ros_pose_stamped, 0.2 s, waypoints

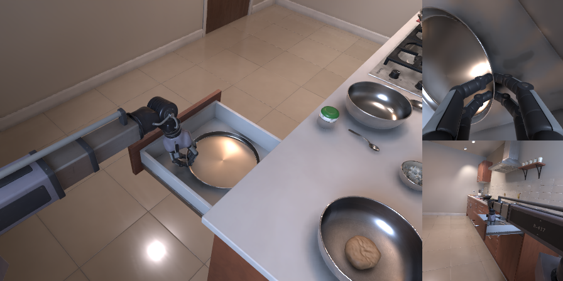R 520 -573 21, 3 -31 -95, -10 94 -31, 0, tips 18 -6 145, 18 6 146, -18 5 146, -18 -7 146. Camera -174 -563 846, 69 -9 -72, -6 -100 7
pose: {position: {x: 0.5199, y: -0.5729, z: 0.0207}, orientation: {x: -0.050, y: 0.986, z: -0.159, w: 0.006}}
gripper: {position: 0.0000}
thumb: {thumb_x: 0.0183, thumb_y: -0.0060, thumb_z: 0.1455}
index: {index_x: 0.0184, index_y: 0.0060, index_z: 0.1463}
middle: {middle_x: -0.0184, middle_y: 0.0046, middle_z: 0.1458}
ring: {ring_x: -0.0184, ring_y: -0.0073, ring_z: 0.1461}

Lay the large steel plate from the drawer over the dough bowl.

pose: {position: {x: 0.5211, y: -0.5743, z: 0.0207}, orientation: {x: -0.050, y: 0.986, z: -0.160, w: 0.007}}
thumb: {thumb_x: 0.0190, thumb_y: 0.0266, thumb_z: 0.1218}
index: {index_x: 0.0184, index_y: -0.0390, index_z: 0.1074}
middle: {middle_x: -0.0184, middle_y: -0.0389, middle_z: 0.1073}
ring: {ring_x: -0.0184, ring_y: 0.0369, ring_z: 0.1082}
